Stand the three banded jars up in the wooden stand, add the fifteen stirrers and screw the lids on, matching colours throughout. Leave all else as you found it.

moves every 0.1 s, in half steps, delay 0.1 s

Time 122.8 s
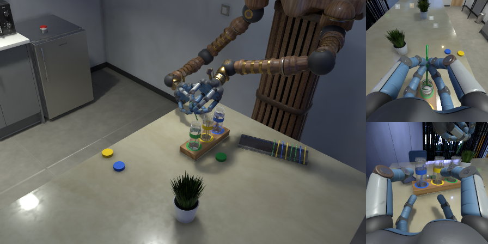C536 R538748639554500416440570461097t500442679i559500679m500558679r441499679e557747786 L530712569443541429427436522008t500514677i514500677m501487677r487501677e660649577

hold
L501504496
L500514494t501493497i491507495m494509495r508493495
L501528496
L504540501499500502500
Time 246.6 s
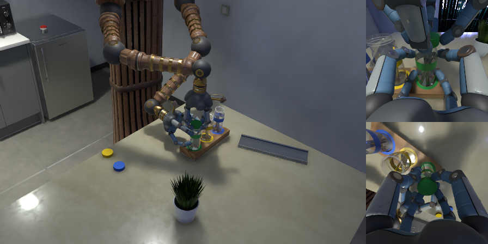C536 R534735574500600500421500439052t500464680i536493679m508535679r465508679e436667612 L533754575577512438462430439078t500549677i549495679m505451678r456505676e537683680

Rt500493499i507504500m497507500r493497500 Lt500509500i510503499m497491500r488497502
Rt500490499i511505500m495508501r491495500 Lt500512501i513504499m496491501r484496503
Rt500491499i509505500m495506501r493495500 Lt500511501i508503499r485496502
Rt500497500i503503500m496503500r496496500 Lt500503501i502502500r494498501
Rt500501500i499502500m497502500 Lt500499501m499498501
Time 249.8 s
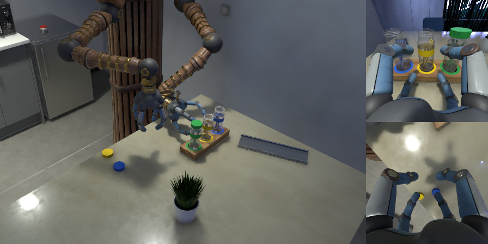C536 R472737567501600500464500407068t500456679i544500679m500544679r456500679e378669615 L537754602578512438463430439098t500559679i559500679m500441679r441500678e553679684

R383548490501468502500e425528532
R389554491502468501500e429528535
R395564491500468500500e435530537 L503500503
R403570491499468502500e445532535
R419570495499472502500e461534529
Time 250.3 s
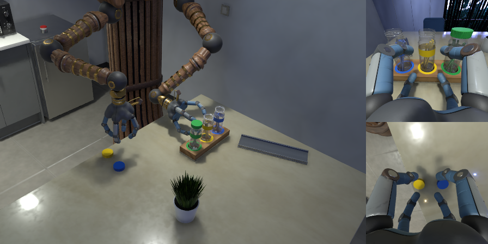C536 R439755563500600500497500400068t500456679i544500679m500544679r456500679e357677625 L537754602578512439463430439098t500559679i559500679m500441679r441500678e554679684

R435568495499476502500e473532524
R455552497499482502500e486522515
R475532500500488500500e497514505
R489514503
hold
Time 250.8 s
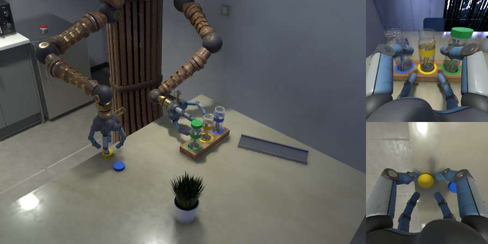C536 R430766562500600500509500400068t500456679i544500679m500544679r456500679e351682630 L537754602578512439463430439098t500559679i559500679m500441679r441500678e554679684

hold
hold
hold
hold
R499508502
R498520501498500501500
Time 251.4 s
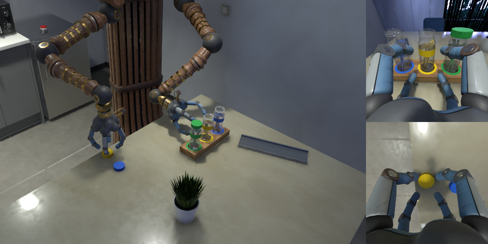C536 R430768562500600500509500400068t500456679i544500679m500544679r456500679e351682630 L537754602578512439463430439098t500559679i559500679m500441679r441500678e554679684

R497532503
R497538503
R499534502
R499520502
R501508504
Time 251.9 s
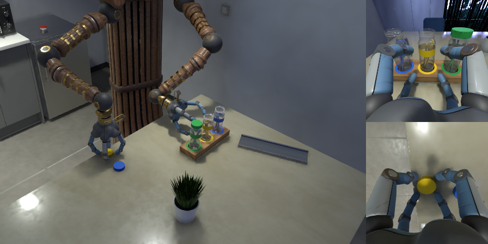C536 R430776562500600500509500400068t500456679i544500679m500544679r456500679e352687631 L537754602578512439463430439098t500559679i559500679m500441679r441500678e554679684

hold
hold
Rt500503500i498499500m500498500r503500500
Rt500508500i492499500m500492500r509500500
Rt500512500i488500500m500489500r513500500
Rt500512500i488500500m500488500r513500500
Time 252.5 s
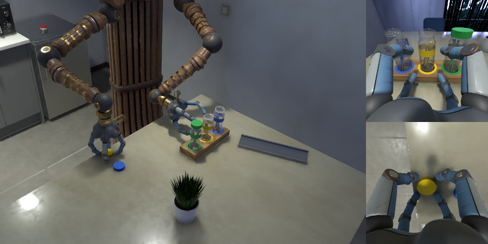C536 R430776562500600499509499400054t500464679i538500679m500538679r463500679e352687631 L537754602578512439463430439098t500559679i559500679m500441679r441500678e554679684

Rt500505500i489500500m500489500r506500500
Rt500504497i494500497m500494497r508500496
Rt500514493i482500490m500481490r521500489
Rt500522488i471500483m501470482r532500482
Rt500524487i467500481m500466481r535500480
